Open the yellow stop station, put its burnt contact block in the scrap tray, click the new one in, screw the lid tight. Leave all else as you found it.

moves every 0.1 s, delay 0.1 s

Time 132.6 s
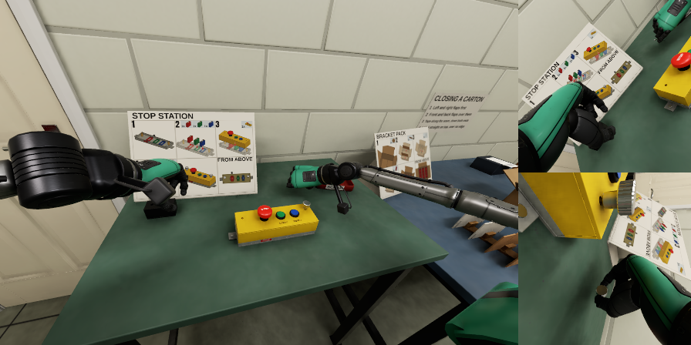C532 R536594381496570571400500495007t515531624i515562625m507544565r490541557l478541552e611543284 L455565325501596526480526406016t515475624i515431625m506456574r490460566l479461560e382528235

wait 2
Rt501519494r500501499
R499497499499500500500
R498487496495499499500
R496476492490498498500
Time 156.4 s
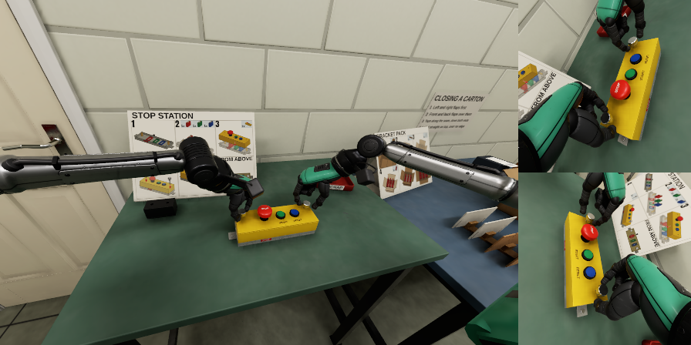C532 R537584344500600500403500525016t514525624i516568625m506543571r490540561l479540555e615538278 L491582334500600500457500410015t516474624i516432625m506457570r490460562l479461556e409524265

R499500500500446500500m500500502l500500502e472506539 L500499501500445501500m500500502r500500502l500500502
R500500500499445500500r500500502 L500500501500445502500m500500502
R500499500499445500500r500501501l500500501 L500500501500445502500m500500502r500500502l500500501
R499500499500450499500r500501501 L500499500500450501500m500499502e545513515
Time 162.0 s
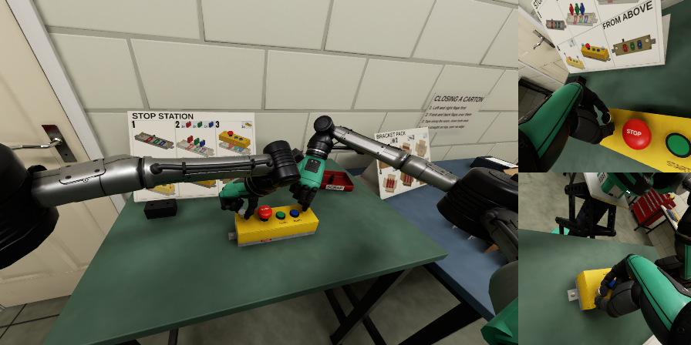C532 R537584344499600500454500411009t515530624i515564625m507544574r490540566l479539560e594542302 L491583334500600501579501438007t515468624i516437625m506456573r490460565l479461558e437527275

R500499500500546500500t503521493i504478492m500500497r500500497l501500497 L500500499500546500500m500500497r500500497l501499498e457508490
R501499500500552500500m500500497r500500497l501501497 L500500499499552500500t503477491m500500497l500500498
R501499500500555500500t504522492m500500497 L501500499499554499500m500500497r500500497l500500498
R501499500500555501500m500500497r500500497l500500498 L501500499500554499500t504477491m500500497r500500497l500500498e460508482
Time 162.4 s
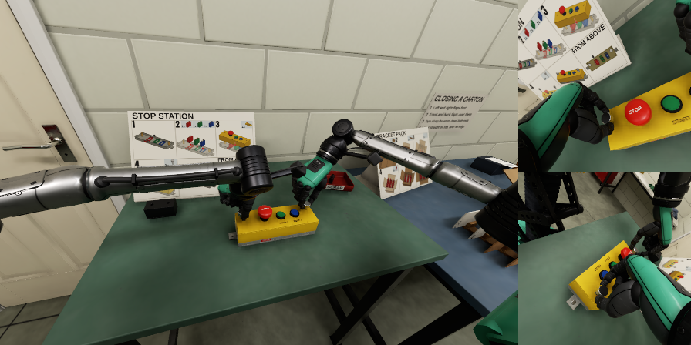C532 R537584344501600500412501453007t514531624i516562625m507544571r490540563l479539556e605541292 L491583334499600500529500404006t514468624i517437625m506456569r491460561l479460555e421530271

R501499500501553501500m500500497r500500497l500500498 L501499499500552499500
R502499500501551501500 L501499499500550499500m500500497r499499498l500499498
R501499500501549501500m500500497r500501497l500501498 L501499499500548499500
R501500500500548501500 L501499499500547499500
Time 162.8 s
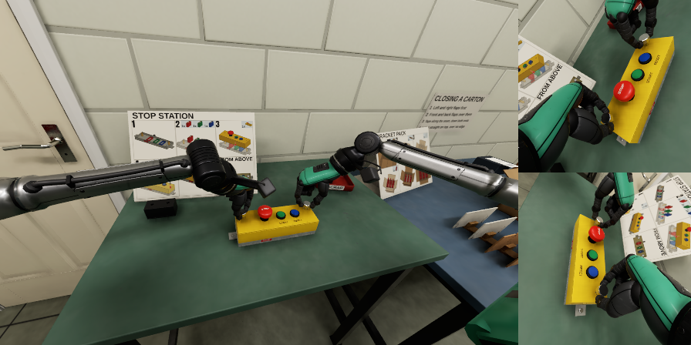C532 R537584344501600500404501529006t514532624i517563625m507544567r491540559l479540554e616538277 L491583334499600500454500411006t514468624i517437625m506456566r490460559l479460553e409534265

R501499500500548500500t504521492m500500497l500501498 L501499500500547499500i502522491m500499498r500499498l500499499
R501499500501547500500r499501499 L501499500500547499500t505478492
R501500500501548500500 L501499500500548500500e525508514
R501500500500550500500 L501499500500551500500
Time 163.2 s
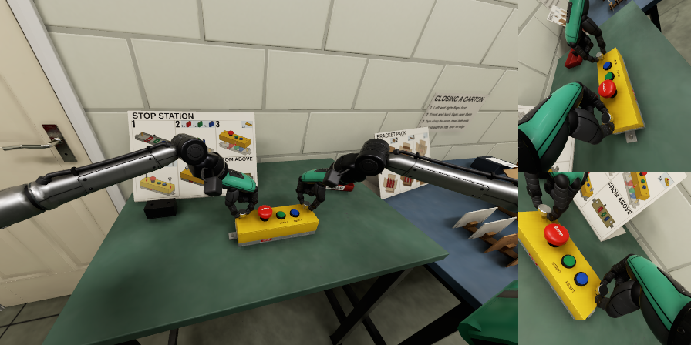C532 R537584344500600500446500584007t515532624i517562625m507544564r490541557l479541552e618536272 L491583334500600500408500461007t516468624i515438625m506455563r490459557l478459552e411542266

R501499500500552500500t504521492m500501499r500501499l500501499 L501499500500552500500t502477492r500498499l500499499
R500499500500550500500e477507538 L501499500500550500500e553491518
R500499500500542500500t503515495i502485495 L501499499500541500500t501483495i503516495r500499500e551481515
R501499501501517499500t501505499i500496499m500499500l500499500 L501499499500517501500t500495499i501504499r500501501l500501501
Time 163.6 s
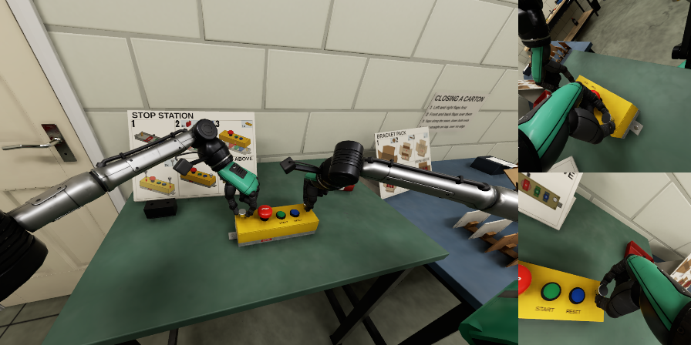C532 R537584344499600500517501599007t515532624i517562625m507545563r490542556l478542551e612539284 L491583334500600500406500534007t517468624i515438625m506455563r490457556l478458551e429542274

R500500500500490499500t501500500i500501500m500499501r500499501l500499501 L501499499501491501500t500500499i500499500r500501500
R500500500499467499500t501500500i500503500 L500499499501467501500t499500500i499498500r500501500e457500489
R500500500499452500500t500500499i500503500 L499500499500452500500t500500499i499497500
R501500500500447501500t499499499i500503500 L499500499500447500500t501501500i500497500e449490480
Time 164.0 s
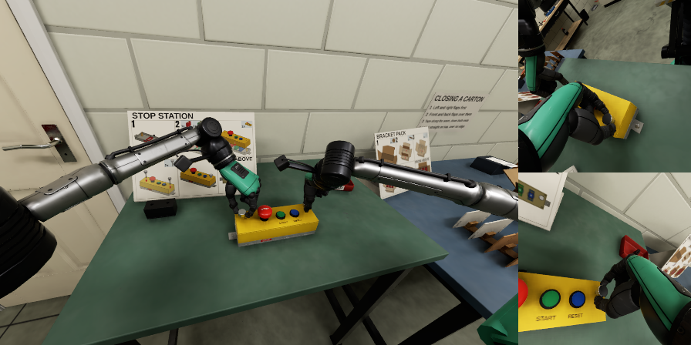C532 R537584344500600500512500599010t516529624i516564625m507544563r490541557l478541551e612539283 L491583334500600501404499529011t516472625i515437625m506455563r490458556l478459551e427539273

R501499500500448501500t499498499 L500500499500448500500t501504499i500495500m500500502r500501502l501500501
R501499500500451501500 L500500499500452499500t499505500i500497500m500501505r500501504e473468483
R500498501501455502500t500497501m500499504r500499502l500500501 L500500499501456499500t499503500i500498500m500501504r499499505l501501505
R500498501501457502500i499501500m500499505l500500503 L499500499501458500500i500499500m500501507r500500506l500501504
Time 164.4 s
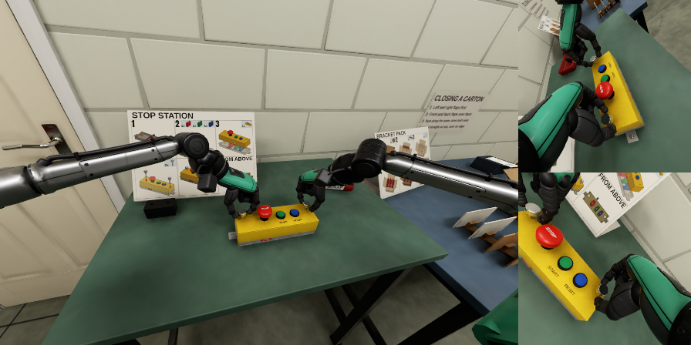C532 R537584344502600499441502581013t515527623i516567625m507544563r490541557l478541552e618537273 L491582334499600500410499456016t517474624i515432625m506456565r490459558l478459552e410531266

R500499501500458502500m500500505 L500500499500459500500t499500500m500500504
R500499501500459502500i499501500m500500505r500501504l501498505 L500500500500459500500m500499504r500502503l500500502e511477499
R500499501500456501500i499501500m499500505r500501504e496505511 L500500500500455500500m500500502r500500502e515489505
R499499500500450500500m500500502r500500504l501500502 L499500501500449500500m500500502r500500502l500500502
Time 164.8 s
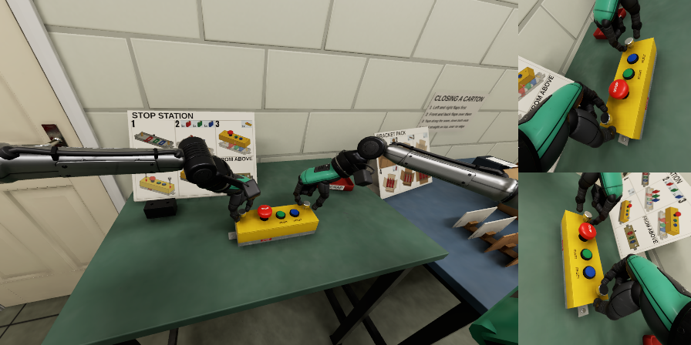C532 R537584344500600500405500531015t515525624i516568625m507543569r490540560l478541555e616538277 L491582334500600500452500412017t516476624i515431625m506457571r490460564l478460556e411517264

R498499501499446500500m500500502r500499503l500500502 L500499501500446500500m500500502
R499500501499445500500m500500502r500500502e468507541 L500501501500445501500m500500502e543492515
R500500501500446500500r500500502 L500499501500445502500m500500502l501500501
R500499500500446500500r500500502l501500501 L501498500500446502500
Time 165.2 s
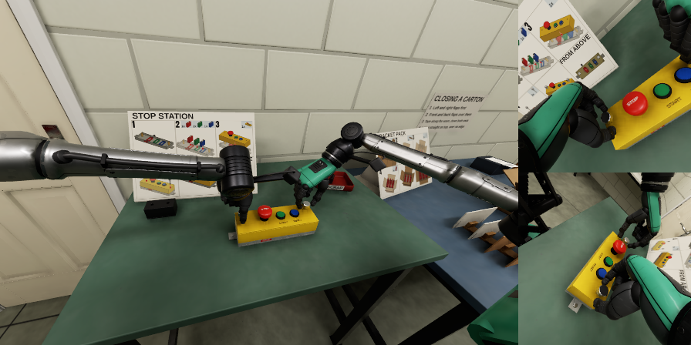C532 R537584344500600500410500456016t515525624i515568625m507543573r490540564l478539558e606541291 L491583334501600500526500404017t515476624i515431625m506457573r490460566l478460558e424514269

R499500499499461499500m500501501 L501499498500461501500e528530515
R499499500500483499500 L500500498500483501500l500501501
hold
hold
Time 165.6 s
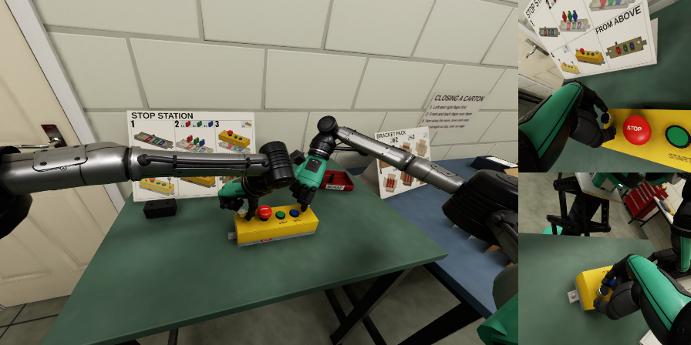C532 R537584344499600500447499416016t515525624i515569625m506543574r490540566l479539559e595542301 L491582334500600501573501431017t515476624i515431625m506457574r490460566l479460559e436521273

hold
hold
R500501500500496500500t500503500i500497500 L500500500499495500500t500496500i500503500e504506502
R500501500500492500500t500505500i500496500 L500500500500491500500t500495500i500504500e504514503
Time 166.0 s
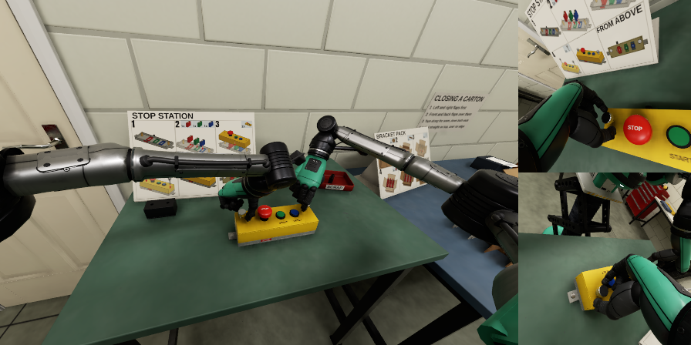C532 R537584344500600500446500416016t515525624i515569625m507544574r490540566l479539559e595542301 L491582334500600501573501431017t515476624i515431625m506457574r490460566l479461560e436521274

R500500500500493500500 L501500500500493500500i500504500
R500499500500496500500t500504500i500496500 L501500500500496500500t500496500i500504500e502511502
Rt500503500i500496500 L500499500t500496500i500504500e501509502
R500500500500502499500t500503499i501496499 L500500499500502500500t500498499i500503499e498506501
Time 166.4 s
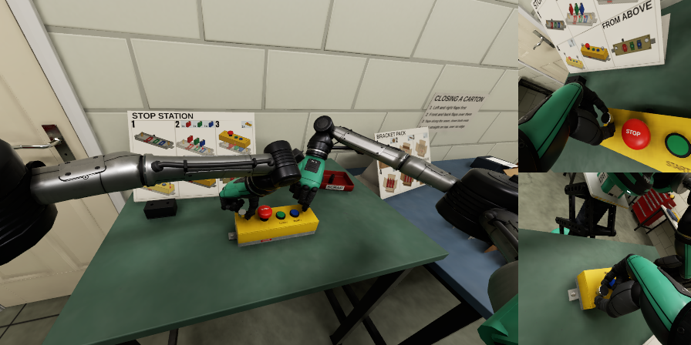C532 R537584344499600500454500411010t515530624i515565625m507544574r490540566l479539559e594542302 L491583334500600501579501439010t515471624i515434625m506457574r490460566l479461560e438526275

R500500500500518499500t501512496i502488496m500500497r500500498l500500498 L500499500500518500500t500491497i501511497m500500498r500500498l500500498
R500500500500536500500t502520492i504480492r500500497e524496481 L500500499500536500500t501484495i502516495m500500497r500500497l501500497
R500499499500547500500t502521492i503478491m500500497l500500497 L500499499500547499500i503516495
R501499499500552501500t502521493i503478492m500500497r500500497 L500499499500552499500t501483494i503517494m500500497r500500497l501499497
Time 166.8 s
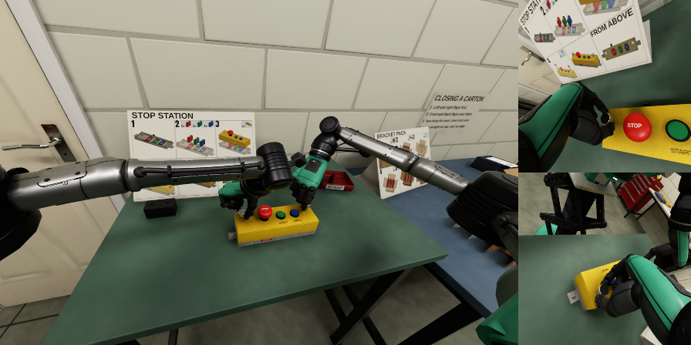C532 R537584344501600500433500426007t515532623i516564625m507544572r490540564l479540558e598542298 L491583334500600500561501421007t516469624i515437625m506457572r490460564l479461558e431527274

R501499500500554501500t503521493m500500497r500500497l501500498 L500499499500554499500t501481493i503519493m500500497r500500497e456505483
R501499500501554500500m500500497l501501498 L500499499500553500500t501479492i503521492m500500497l500500498
R501499500501553500500m500500497r500500497l501501498 L500499499500552499500m500500497r500500497l500500498
R501499500501551501500 L500499499500550499500m500500497l500500498e479511489
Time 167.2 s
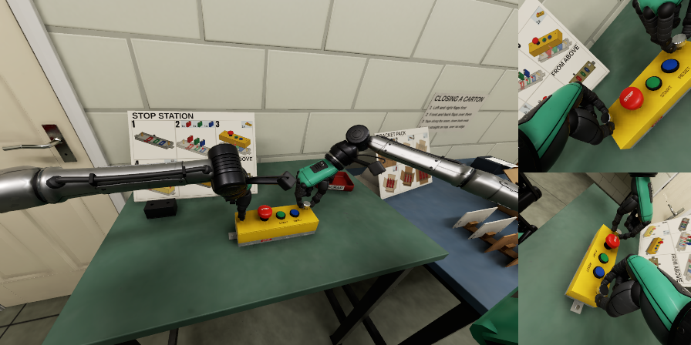C532 R537584344501600500400501494006t515533624i515563625m507544569r491540561l479540555e612539284 L491583334499600500488500401006t516468624i515437625m506457569r490460561l479460555e413529268

R501499501501548501500m500500497r500500497l500500498 L500499500500548499500m500500497r500499497l500499498
R501499501501546501500 L501499500500546499500
R501499500500546501500m500500497r499501498l500500498 L501499501500545499500m500500497l500499498
R501499500500547500500 L501498501500546499500m500499498r499499498
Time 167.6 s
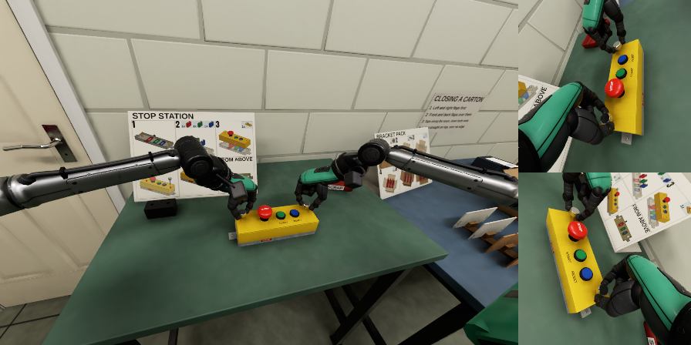C532 R537584344500600500421501561006t517532624i515563625m507544566r491540558l479540553e618537273 L491583334499600500426499433006t516468624i515437625m507456566r491459558l479460553e408535265

R500500501500548500500 L501499501500548499500e524513513
R500500501501550500500t500521492m500501499r500501499l500501499 L501498501500550500500
R501499500501552500500 L501498501500552500500
R501499501500550500500e477508538 L502499501499550500500m500499499r500498499l500499500e555494518
